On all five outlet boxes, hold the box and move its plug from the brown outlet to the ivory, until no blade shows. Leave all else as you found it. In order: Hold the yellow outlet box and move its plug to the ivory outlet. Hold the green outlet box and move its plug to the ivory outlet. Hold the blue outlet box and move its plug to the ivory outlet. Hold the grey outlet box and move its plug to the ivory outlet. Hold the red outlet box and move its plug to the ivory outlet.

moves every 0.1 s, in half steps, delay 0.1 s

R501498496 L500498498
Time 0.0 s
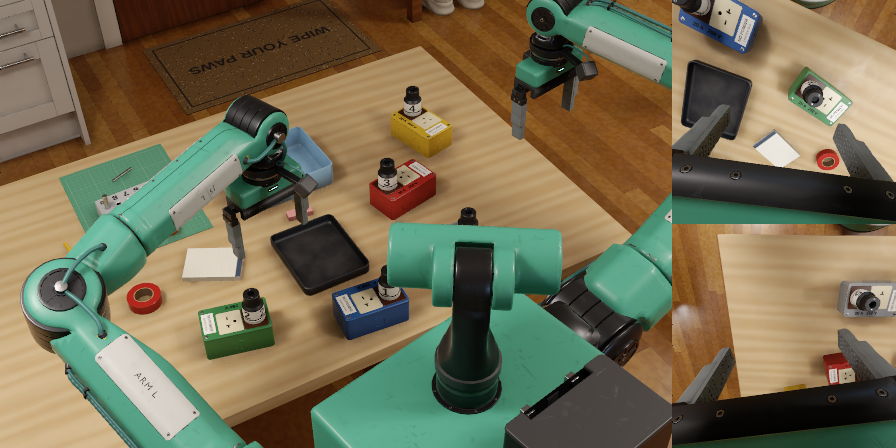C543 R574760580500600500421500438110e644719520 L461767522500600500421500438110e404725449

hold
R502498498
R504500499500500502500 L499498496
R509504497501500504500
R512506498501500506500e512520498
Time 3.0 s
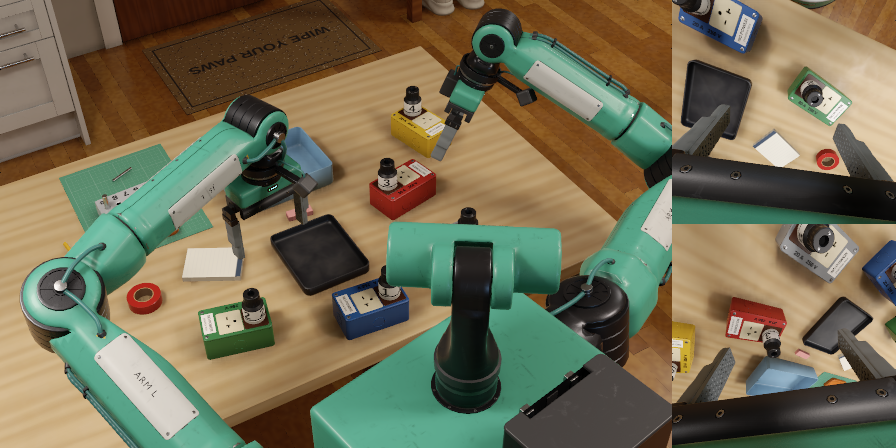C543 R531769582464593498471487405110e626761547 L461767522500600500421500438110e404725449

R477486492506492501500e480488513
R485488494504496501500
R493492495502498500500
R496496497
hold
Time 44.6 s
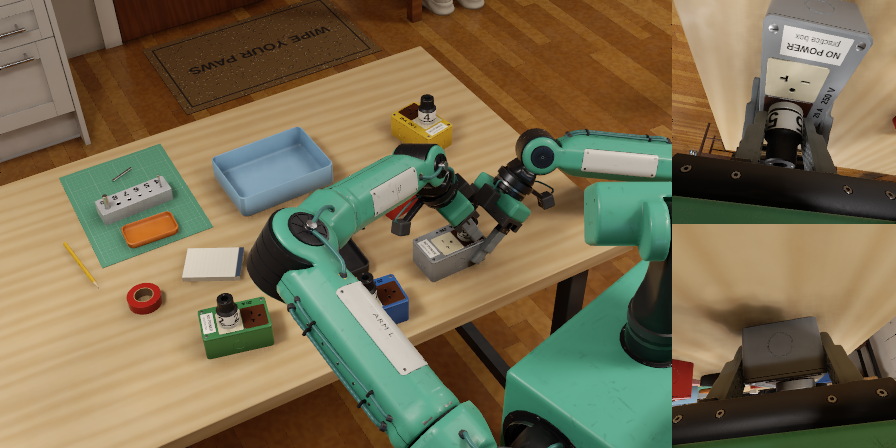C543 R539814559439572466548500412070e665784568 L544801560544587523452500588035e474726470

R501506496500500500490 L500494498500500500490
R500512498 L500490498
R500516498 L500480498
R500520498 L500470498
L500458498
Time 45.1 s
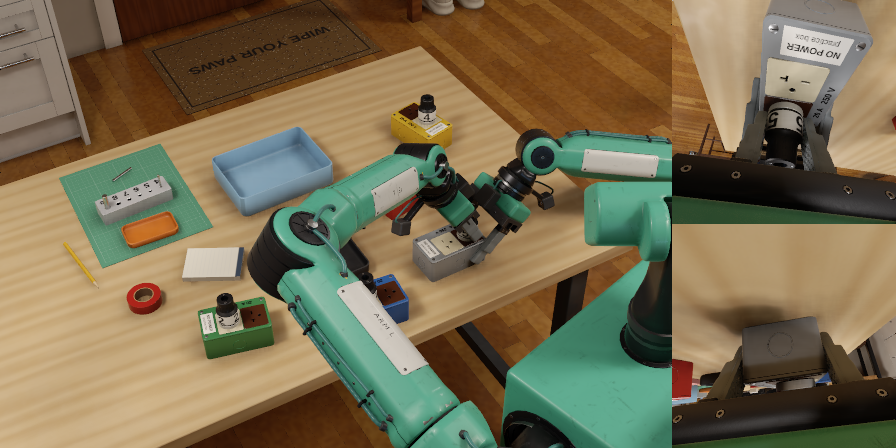C543 R539814559439571466548500412070e665784568 L544801560543587523452500588034e474726470

R500518498 L500452498
R500512498 L498454498
R500508498 L498476498
hold
hold
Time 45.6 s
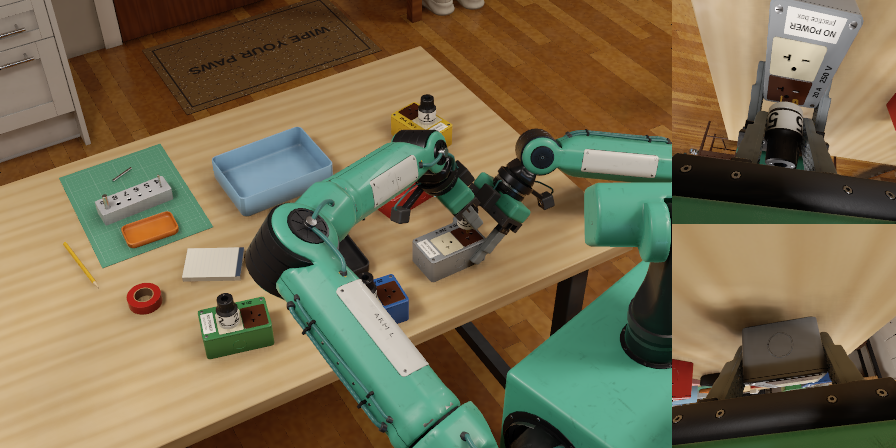C543 R539814559439572466548500412070e665784568 L544794560544587523452500588034e474723469

hold
R501506496 L478500484
L458502473500500502500
L455502475
L471500481498500502500
R500504498 L487500490
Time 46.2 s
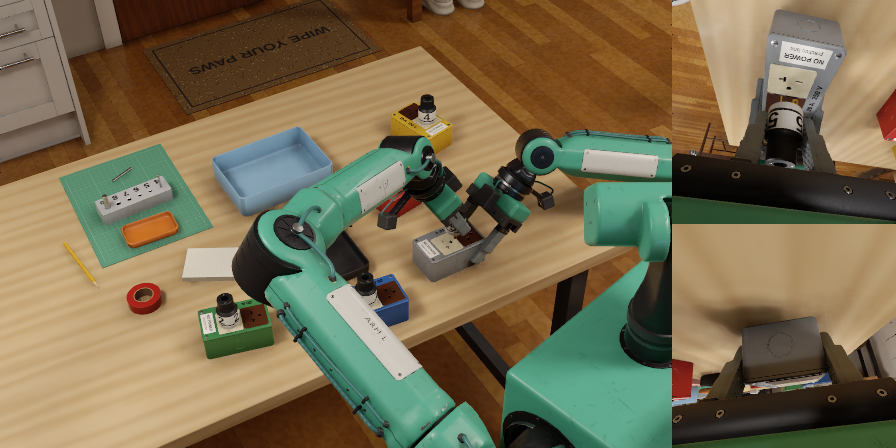C543 R539814559439572466548500412070e665784568 L537795556543587523452500588034e470723464

hold
hold
hold
L497500495
L495504495500502502500
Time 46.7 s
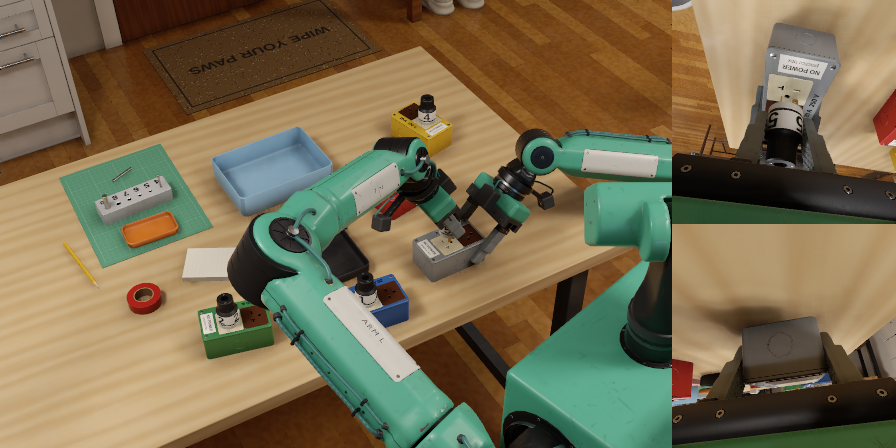C543 R539814559439572466548500412070e665784568 L535795555542588522452501588034e469722464

L496510497
L498514498
L500520498
L500528498
L500532498
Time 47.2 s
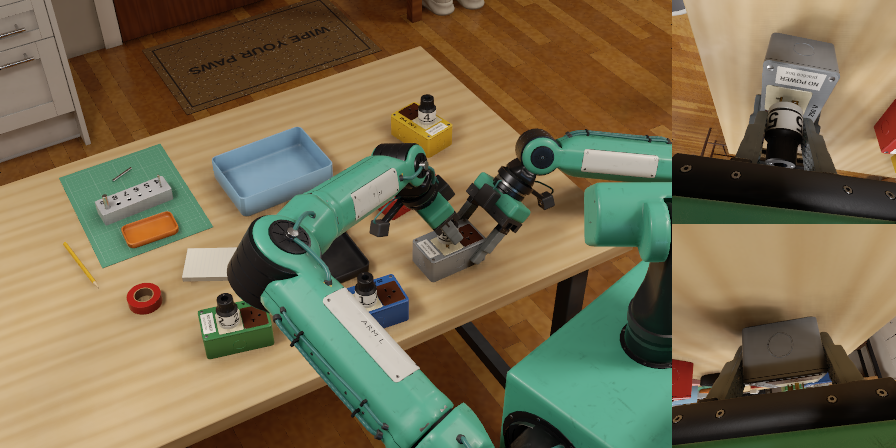C543 R539814559439572466548500412070e665784568 L535799555542588522453501588034e469724464

L500536498
L500538498500500500500
L500540498
L500536498
hold
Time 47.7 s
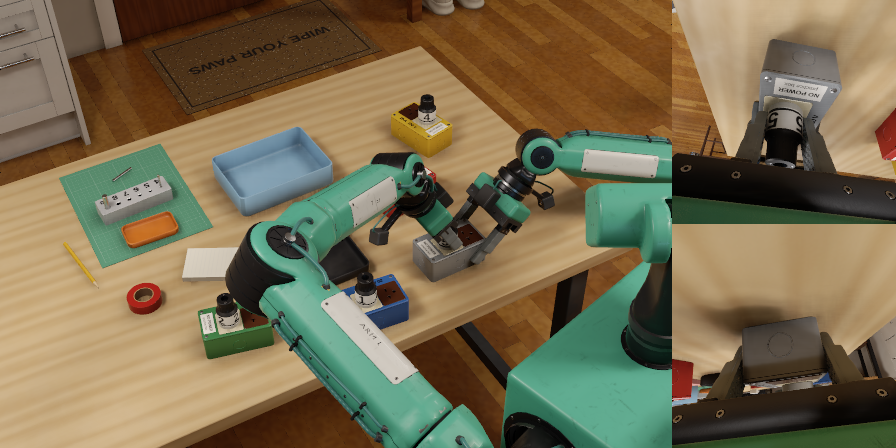C543 R539814559439572466548500412070e665784568 L534801555543587523453500588034e468726464

hold
L502518498
R500504498500500498518 L502506498497500504510
Re500494502 L502502498
hold
hold
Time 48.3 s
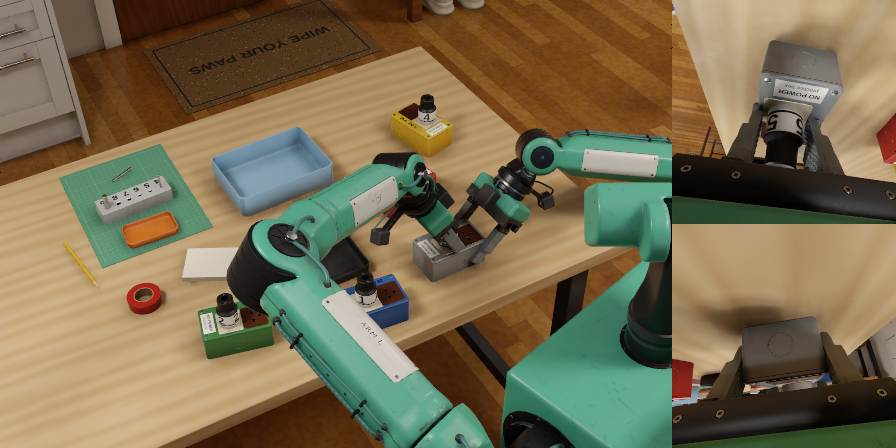C543 R539814559439572466548500412070e665783568 L535802555542588522453501588044e468726465

hold
hold
R501496496500500500507 L498494498500500500508
R504472499 L497482495
R510444502 L495466493
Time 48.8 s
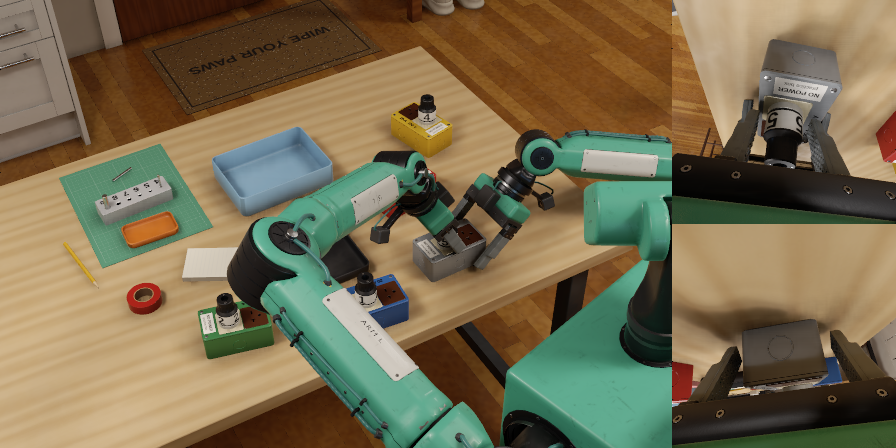C543 R539814559439572466548499412095e665783568 L535801555542588522453501588052e468725465

R515412505 L491448491
R517390509502498500465 L485434494500500500540
R506386523503496496500 L473430506502498500540
R489400543506494489500 L458440524502494500521
R461436567509492481500e403476537 L438464547500490498500
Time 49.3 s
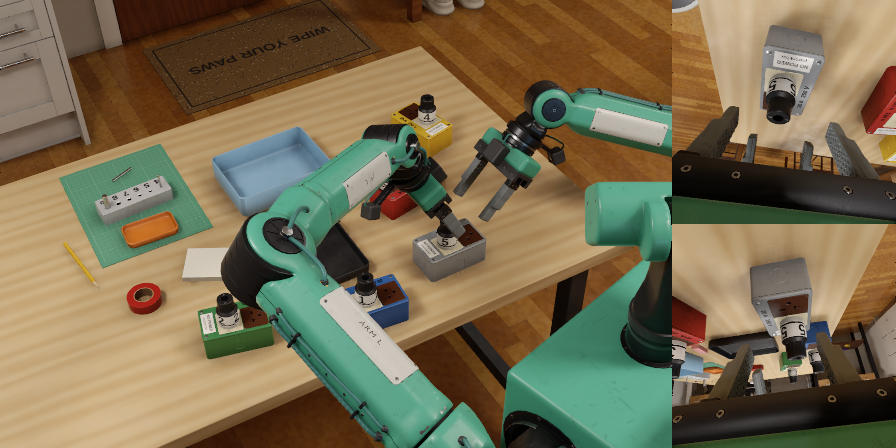C543 R542789564441574467549500413060e664776570 L530786556541588523452500588095e467719461

R438474585514488478500e377478537 L422488567500488498500
R426494595516486476500e363476531 L417500576500486498500
R424498595518486475500 L419500576502486498500
R424500595520488475500 L419502576502486498500
R429502590520488479500 L424510571502486500500
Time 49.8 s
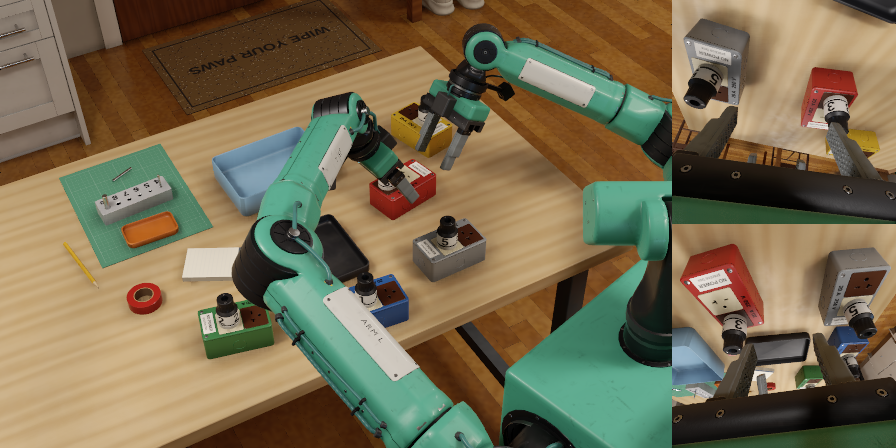C543 R525783588462588471559499419060e633769579 L509784575540587528442501582095e470726466

R447510566515492484500 L445534552502488500500
R467518541510496489500 L469556531
R485518520507498495500 L486556514
R495514505 L495540503502498502500
L498520498
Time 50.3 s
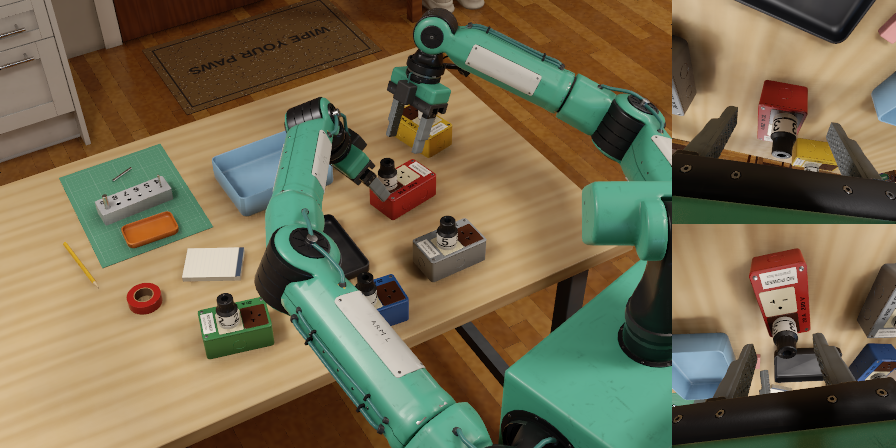C543 R515786602474594477564500423060e611764578 L499795586539587531437501577095e475739475

R498502498
R498498498
hold
R499500496 L502500498502500498500
R493508491500500502500 L511510506505500495500
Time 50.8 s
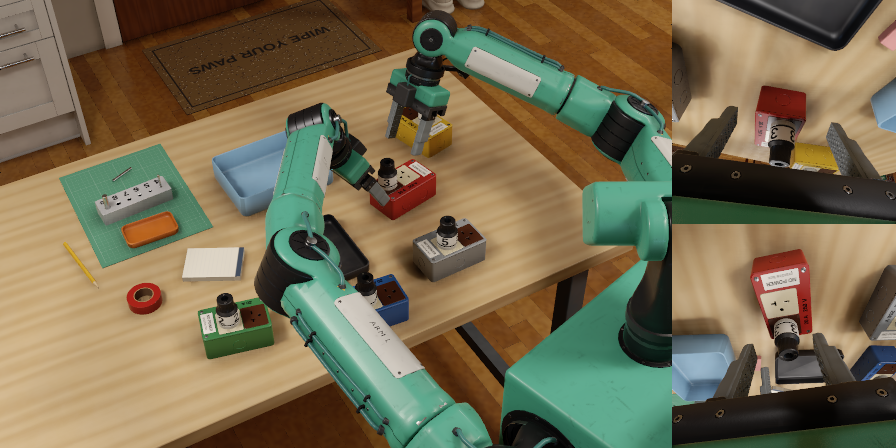C543 R515787602473594478564500423060e611764578 L498796586538587532436500577095e475739475

R486520486497500504500 L520522513508500491500
R481532481493500507500e496520497 L529534521510500487500
R477540478491500509500 L534540528512500486500
R475544478492500511500 L538546528515500484500
R475542478492500511500 L538546526515500484500
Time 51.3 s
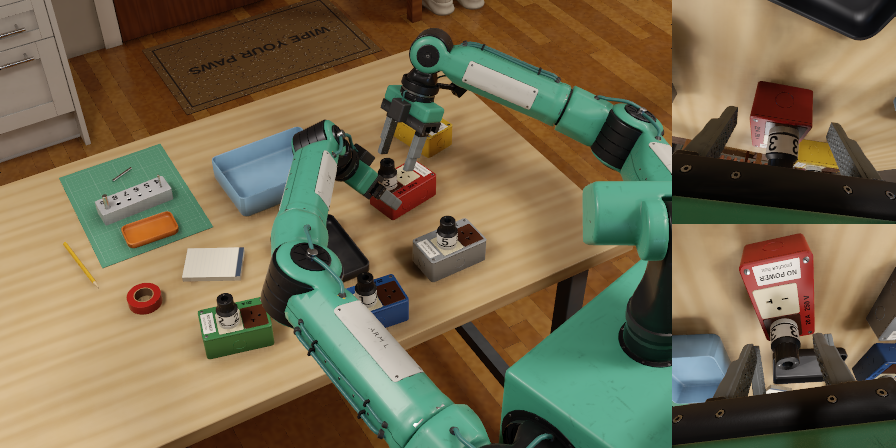C543 R510795598469591473564499423060e611768578 L505805592547580538436500577095e476747477

R483534481492500509500 L527536519510500485500
R488522486495500507500 L518524511508500491500
R493510491 L511512506505500495500
R497504493 L508504501
L502500498502500498500
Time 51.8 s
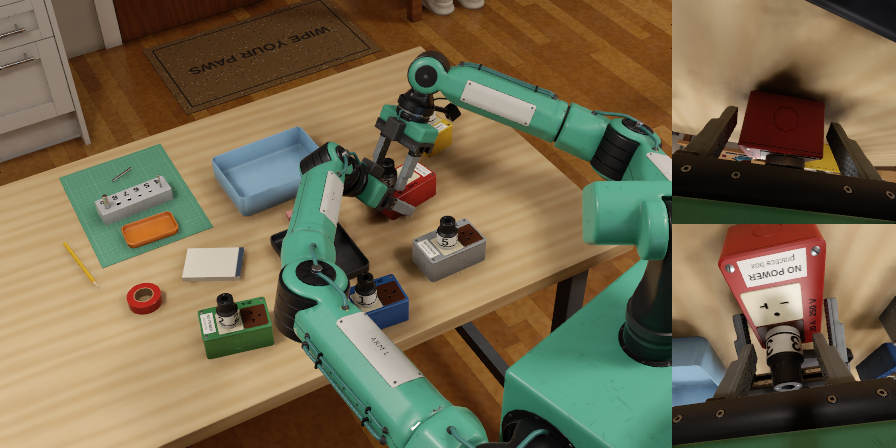C543 R506802594463587469564500423060e611775577 L511812596554572544437501577095e478758479

hold
hold
R500498498500500502460 L501496496500500500460
R500498498500500502460 L501496496500500500460
R500498498500500500460 L501498496500500500460
